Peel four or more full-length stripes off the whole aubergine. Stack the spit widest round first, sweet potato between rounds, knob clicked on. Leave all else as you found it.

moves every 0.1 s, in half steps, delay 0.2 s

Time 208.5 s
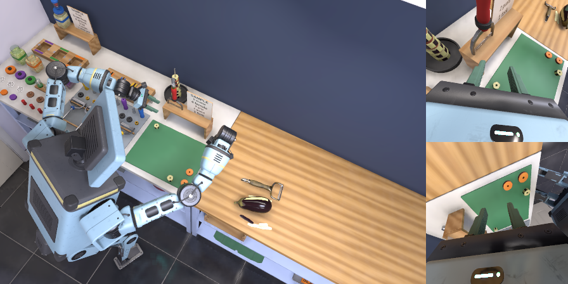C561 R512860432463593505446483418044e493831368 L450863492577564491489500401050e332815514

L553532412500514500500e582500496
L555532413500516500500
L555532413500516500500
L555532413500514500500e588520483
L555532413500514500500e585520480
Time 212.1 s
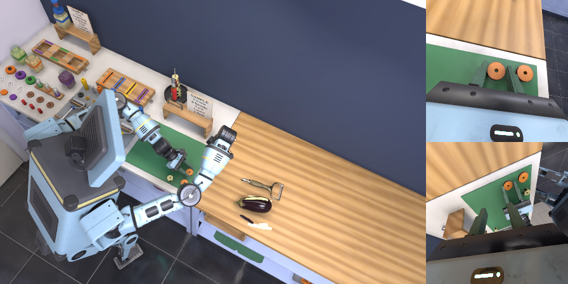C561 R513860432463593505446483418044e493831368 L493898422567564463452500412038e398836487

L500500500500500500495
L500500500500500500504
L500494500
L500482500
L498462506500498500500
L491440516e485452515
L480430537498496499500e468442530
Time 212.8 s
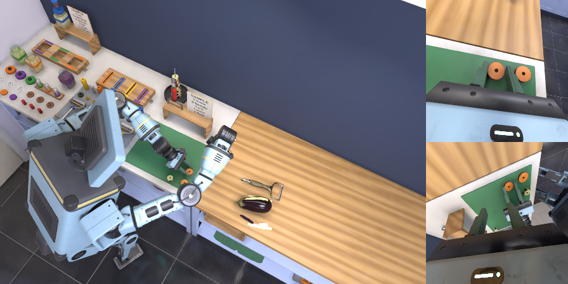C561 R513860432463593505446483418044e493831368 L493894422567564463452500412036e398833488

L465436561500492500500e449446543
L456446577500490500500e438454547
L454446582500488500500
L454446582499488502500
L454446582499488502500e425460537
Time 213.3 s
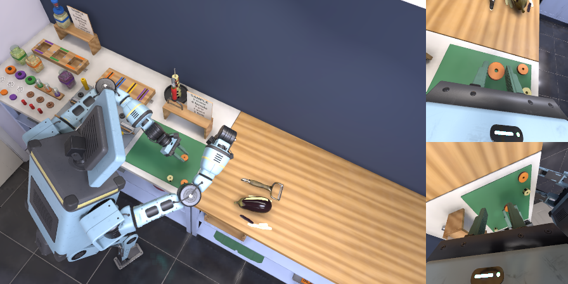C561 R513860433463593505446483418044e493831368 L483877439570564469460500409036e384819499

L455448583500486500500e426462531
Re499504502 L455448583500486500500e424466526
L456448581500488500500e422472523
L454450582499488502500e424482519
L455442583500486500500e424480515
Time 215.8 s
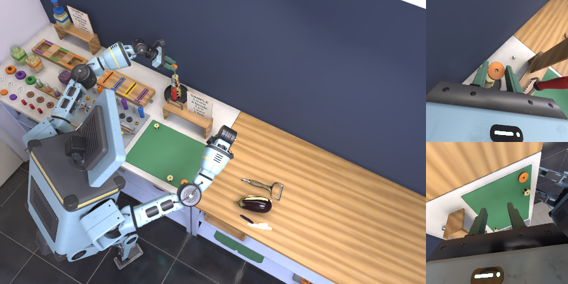C561 R513860432463593505446483418044e493832368 L469836552576565504506499400036e362815509

hold
hold
L500506500
L500514500
L499522502
L501526503
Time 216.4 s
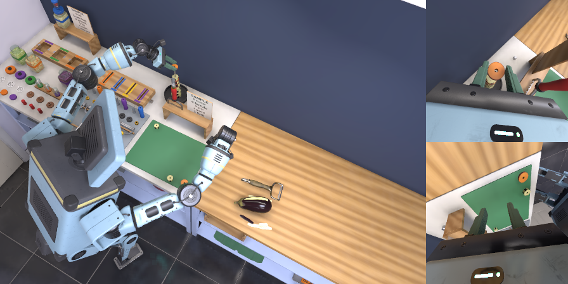C561 R513860432463593505446483418044e493832368 L469838552576564504506499400036e362815510

L502530501500500500500e497508503
L501548503e497510503
L501568503e496522505
L499584502
L499584502
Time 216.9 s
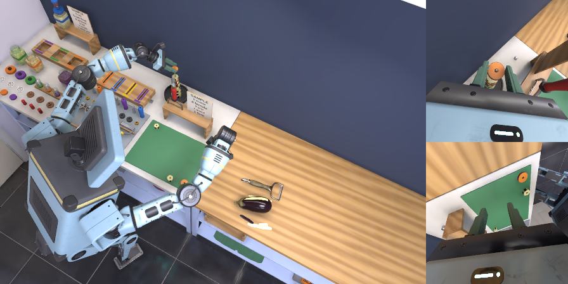C561 R512860432463593505446483417044e493832368 L469843552578562505506500400036e360818511

L500568500
L500556500
L499548502
L499538502
hold
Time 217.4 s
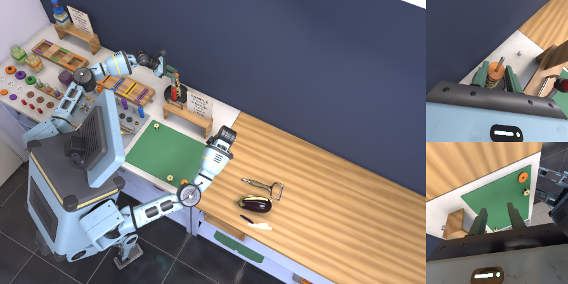C561 R512860432463593505446483418044e493832368 L469855552578562505506500400036e359823512

hold
hold
L498512499
L498500499499500506510
L498498499
hold
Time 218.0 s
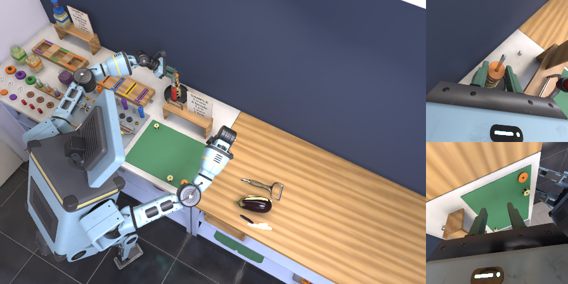C561 R513860432463593505446482418044e493832368 L469856552577563504506500400037e359823512

hold
L498498499
L492494499
L479486498
L460474487
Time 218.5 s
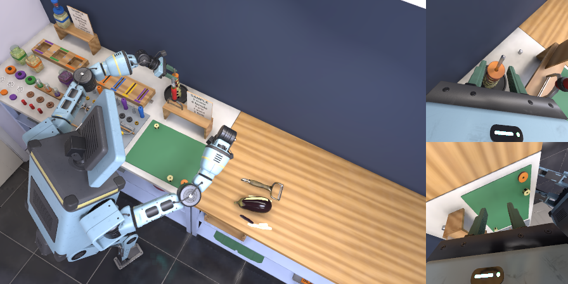C561 R513860432463593505446483418044e493832368 L468855552576564504506500400046e358822512

L446470468498500499496
L445484441
L451504416
L459514404500502500500e425484498
L461516398500504500500e439482495
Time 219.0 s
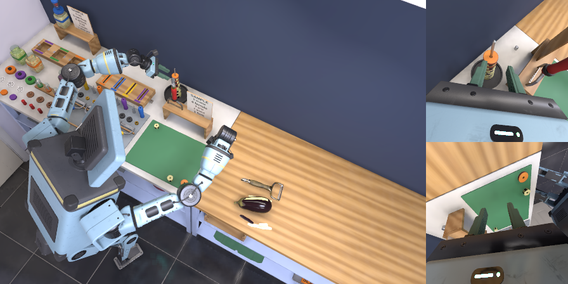C561 R512860433463593505446483418044e493832368 L456850542577564505506499400042e339818514

L468518397500508500500
L478524395499512502500
L491526396499514502500
L499528395500514500500
L508530395498514499500e520494500
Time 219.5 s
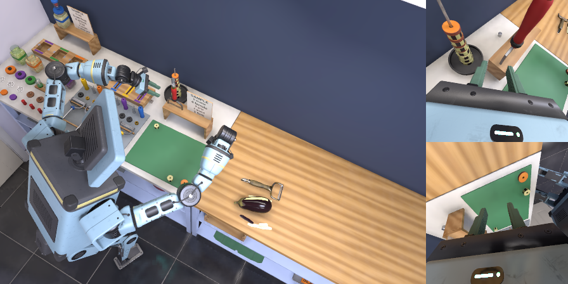C561 R512860432463593505446483418044e493832368 L447855515577564500500500400042e327815513

L515532395497516501500e532492501
L520532398500516500500e543494501
L524534399500516500500
L525534397500516500500
L524534399500514500500
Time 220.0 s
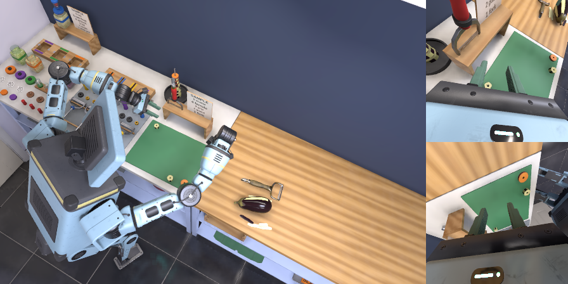C561 R513860432463593505446483418044e493832368 L450863486576564489486500401042e336814514

L524534399500514500500
L526532400500514500500e570518493
L524534399500516500500e574520490
L523534401500516500500e576526485
L523534401500514500500e578534481
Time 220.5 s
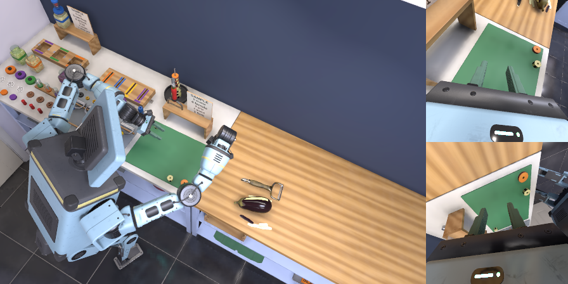C561 R513860433463593505446483417044e493832368 L457874455573564478471500404042e355820512

L526532400500514500500e580536476
L524534399500514500500e581538469
L523532401500514500500e576534465
L520530408500514500500e568534464
L519526421500512500500e559528464
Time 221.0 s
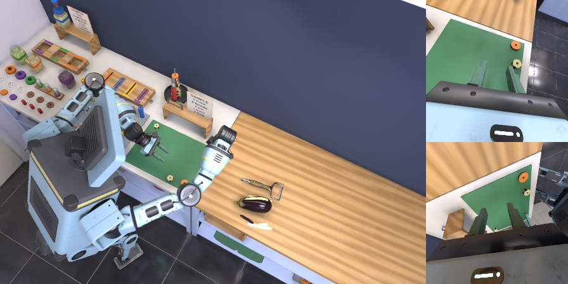C561 R513860432463593505446483418044e493832368 L462883427569564468458500409042e377829504

L511520444498508499500e541520472
L508512466e522514484
L502504486500502500500e510506491
hold
hold
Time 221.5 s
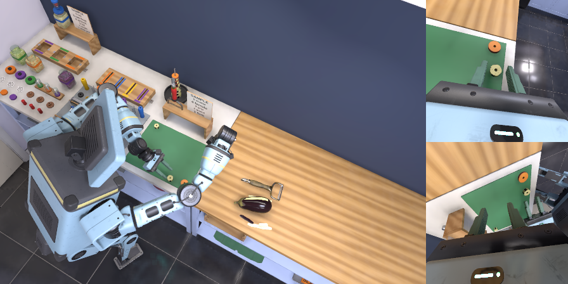C561 R513860432463593505446483418044e493832368 L465888414567564463453499412042e387834497

hold
hold
L506512496
L511524494
L514534493
L511536494
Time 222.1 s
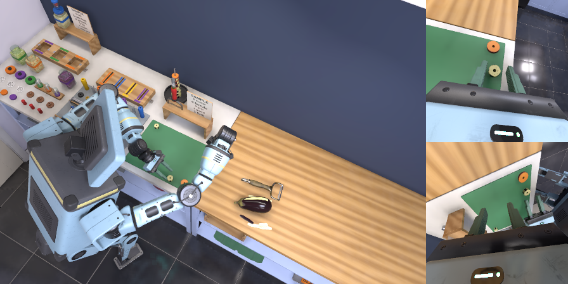C561 R512860432463593505446483418044e493832368 L466890413567564463452499412042e388836497

L505534498e505522493
L502526501
L500514500
hold
hold
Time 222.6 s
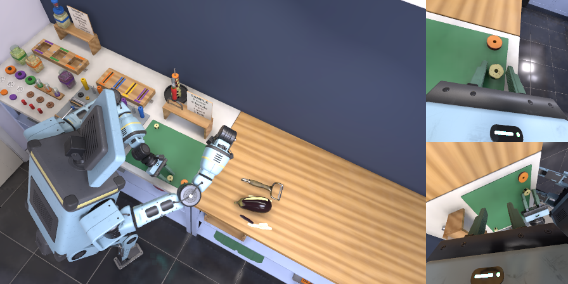C561 R513860432463593505446483418044e493832368 L468897412567564463452499412042e389842495

L500500500500500500495
hold
L500500500500500500495
hold
L500500500500500500495
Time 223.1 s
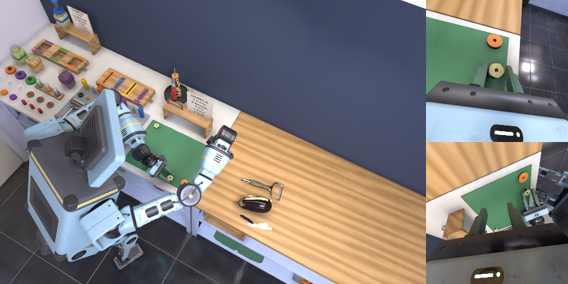C561 R513860432463593505446483418044e493832368 L468898412567564463452499412033e389842495

hold
L500500500500500500495
hold
L500498500500500500495
L500486500500500500504
L498470504
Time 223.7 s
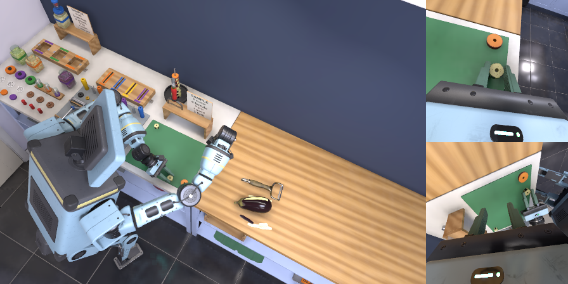C561 R513860432463593505446483418044e493832368 L468897412567564463452499412029e389842495

L497448518500498500500
L494432539500496500500e478434521
L489436567500494500500
L485448591500490500500
L482452603500488500500e423448541
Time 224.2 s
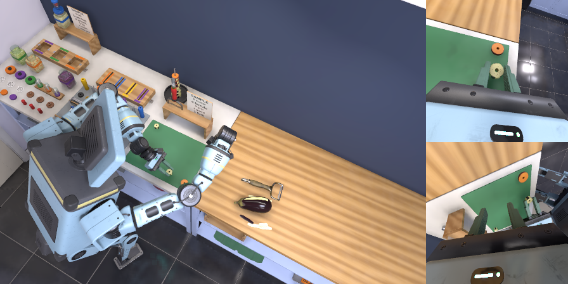C561 R513860432463593505446483418044e493832368 L466884421568564465455500411029e384830500

L481452605500486500500e422444534
L483452604500486500500
L482454601499486502500
Re501500498 L483454604500486500500e426458516
L481454605500486500500e428462510
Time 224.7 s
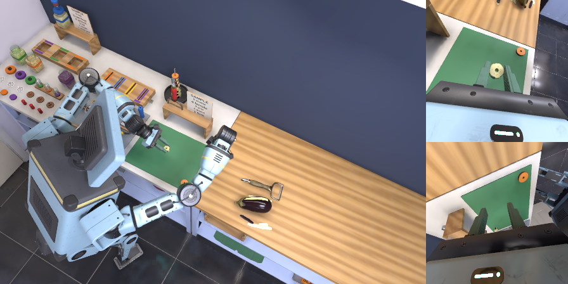C561 R513860432463593505446483418044e493832368 L462871449572564474467499406029e362817510

L481452605500484500500e429470508
L482452603500484500500e437480505
L483456604500486500500e442486503
L482456603500486500500
L481452605502486501500
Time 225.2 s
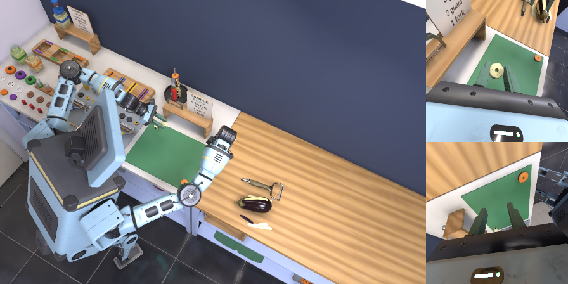C561 R513860432463593505446483418044e493832368 L458858478575564484480499402029e344810512

L481452605502486501500
L482454603500484500500
L482454603500484500500e472498499
L483454606500486500500e484492497
L486454607500486500500e492496499
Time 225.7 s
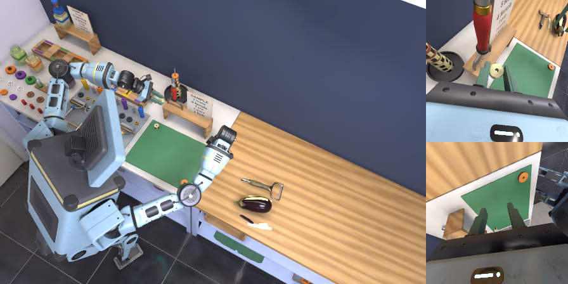C561 R513860432463593505446483418044e493832368 L453845507577564495494499400029e333810513

L493460606500486500500
L504464606500488500500
L525476602502492501500
L545486598502494501500
L562500583
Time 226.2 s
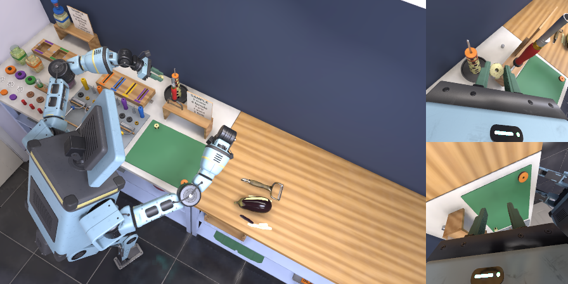C561 R512860433463593505446483418044e493831368 L454834536577564503504499400029e338810513

L568510564
L554510541
L533506525
L514502513
hold
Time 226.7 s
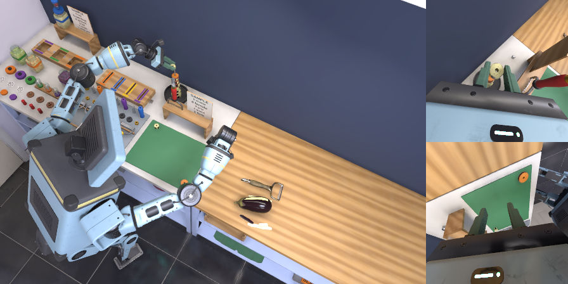C561 R513860432463593505446483418044e493831368 L468835551576564504506499400029e361814509

hold
hold
L500506500
L502514501
L502520501
L502522501
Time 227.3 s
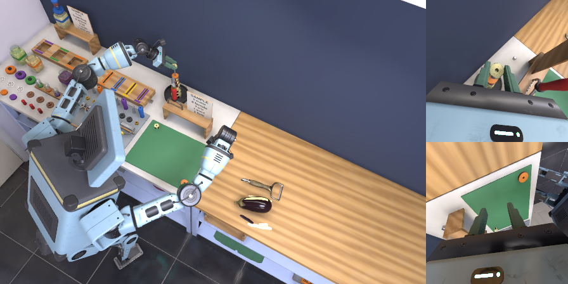C561 R513860432463593505446483418044e493831368 L469837552576564504506499400029e362815509

L500530500
L500544500
L500556500
L500562500
L500558500
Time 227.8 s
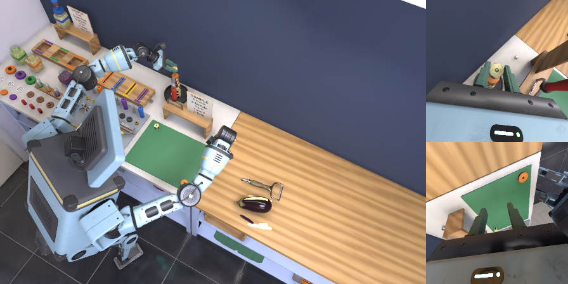C561 R512860432463593505446483418044e493831368 L469844552577563504506500400029e360818511

L500548500
L500540500
L500534500
L500528500
hold
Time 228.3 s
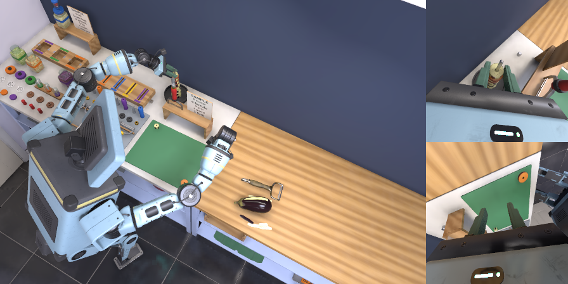C561 R512860432463593505446483418044e493831368 L469852552578563505506500400029e359823511

hold
hold
L500514500
L498502499498500506510e503484497
L498500499498500504509e503488499
hold
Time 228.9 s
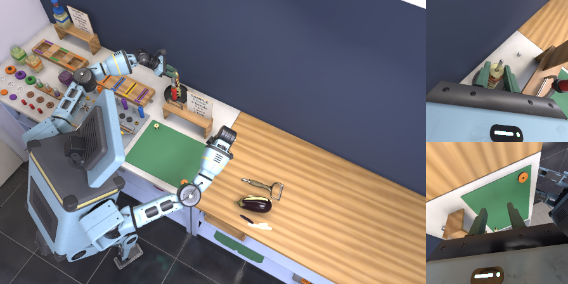C561 R513860432463593505446482418044e493832368 L469853552577564504506499400037e359822511

hold
L500494500
L491492501
L478484495
L459474480
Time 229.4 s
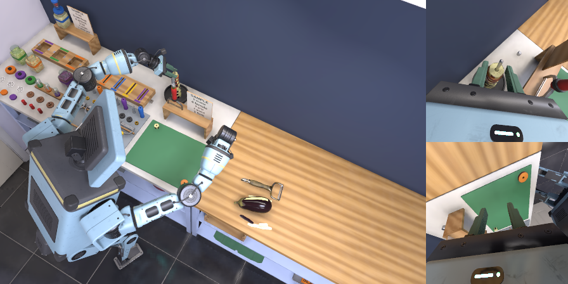C561 R513860432463593505446483418044e493832368 L468851552577564504506499400038e358821511

L446470459500500500512
L447486431
L456504405
L464514393499504502500e432478497
L467514390499506502500
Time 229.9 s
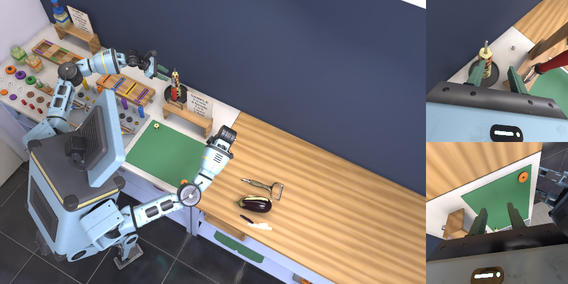C561 R512860432463593505446483418044e493832368 L454848535577564505506500400050e339815514

L474516389500510500500
L482522385500514500500
L495524387497516501500
L507526388497518501500e513492499
L520532389500520500500e530490500
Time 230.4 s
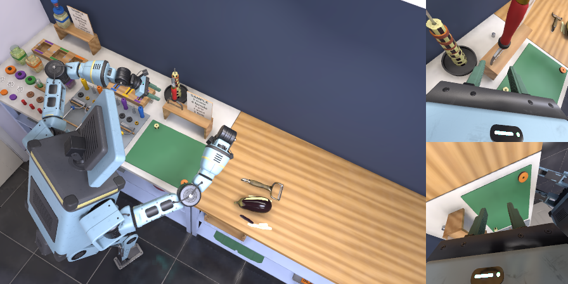C561 R512860432463593505446483418044e493832368 L449852507577564497497500400050e329813513

L527534392500520500500e546492500
L534538395500520500500e561498500
L542536398500520500500e573498497
L545538402500520500500e579504495
L545538402500520500500e583508490
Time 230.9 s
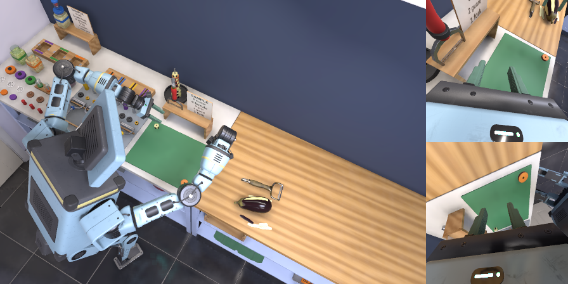C561 R512860433463593505446483418044e493831368 L456861478575564483479500402050e343811512

L544536399500520500500e587514485
L543540401500520500500e586522483
L543538401500518500500e586524478
Re500504500 L543538401500518500500e586526472
L543536401500520500500e581528468
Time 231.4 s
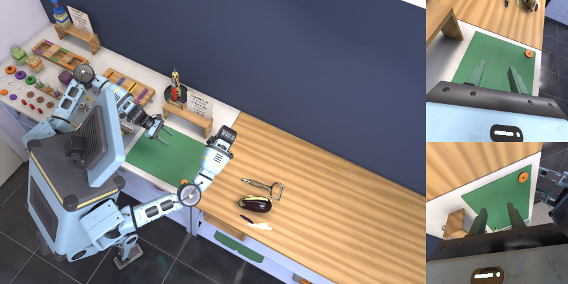C561 R512860432463593504446482418044e493832368 L469873447570565469459500409050e367815507

L543534401498520499500e580524461
L540540402498518499500e582528452
L542538403500518500500e577526448
L540534408500518500500e569524447
L535530419501514498500e560520447
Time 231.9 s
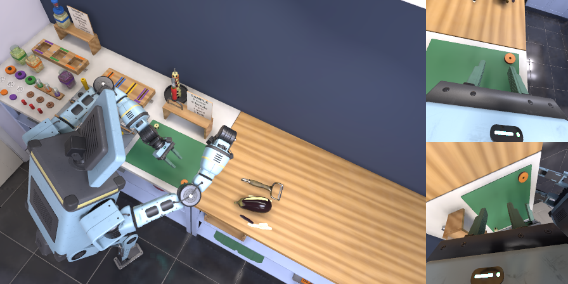C561 R513860433463593505446483418044e493832368 L479883422563564457445499417050e389822495

L525522443501510498500e541516461
L515512465500506500500e524508475
L506506485e513502486
Le504500495
L501500503
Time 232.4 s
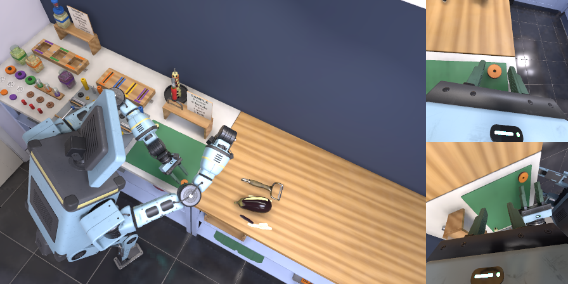C561 R513860432463593505446483418044e493832368 L484888408560564452438499422050e400825485

hold
hold
hold
L503510499
L506522496
L508534491
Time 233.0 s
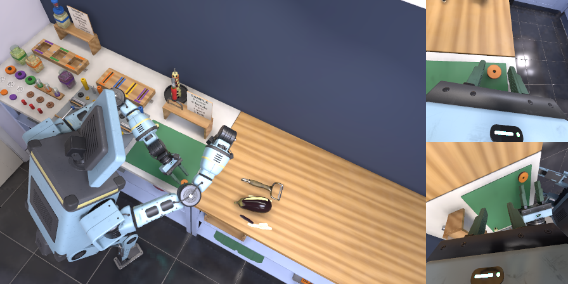C561 R513860432463593505446483418044e493832368 L484888408560564452438499422050e400826485

L510540491
L507536494
L503526499
L500512500
hold
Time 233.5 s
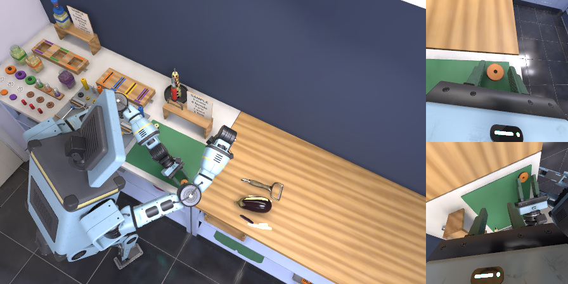C561 R513860432463593505446483418044e493832368 L486897406560564452438499422050e402834483

hold
L500500500500500500495
hold
L500500500500500500495
L500500500500500500495
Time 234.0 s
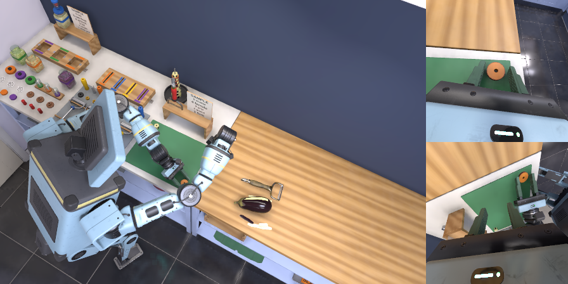C561 R513860432463593505446483418044e493832368 L486898406560564452438499422045e402834483

L500500500500500500495
L500500500500500500495
hold
L500500500500500500495
hold
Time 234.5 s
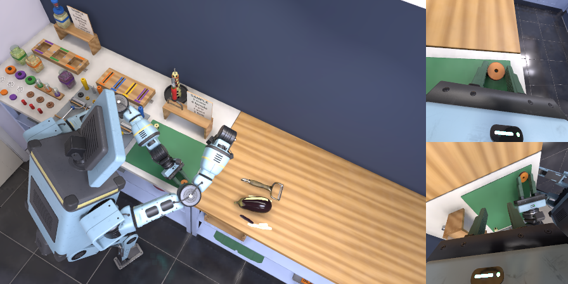C561 R513860432463593505446483418044e493832368 L486898406560564452438499422037e402834483

L500500500500500500495
L500498500500500500504
L500486500
L501470503e500470500
L495448515e488452512
L488432532500496500500e474440526
L476432560500492500500e457440540
